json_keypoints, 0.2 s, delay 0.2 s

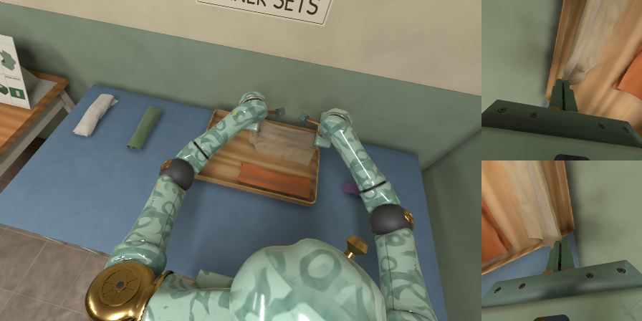R 722 -117 181, 53 -1 -85, 85 0 53, 2. L 724 123 186, 55 -1 -83, -83 0 -55, 2. Base. Camera 103 70 874, 53 8 -85, 23 -97 5
{"right": {"points": [658.2, -115.6, 282.7, 712.7, -116.7, 175.2, 731.3, -116.7, 186.9]}, "left": {"points": [657.7, 124.0, 285.9, 715.1, 122.6, 180.0, 733.4, 122.7, 192.2]}, "base": [0.0, 0.0, 0.000]}

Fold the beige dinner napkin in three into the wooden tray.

{"right": {"points": [671.5, -116.7, 273.9, 732.5, -117.6, 170.0, 751.9, -117.6, 184.1]}, "left": {"points": [671.5, 122.8, 278.1, 736.3, 121.8, 176.6, 752.9, 121.9, 189.3]}, "base": [0.1, 0.0, 0.000]}
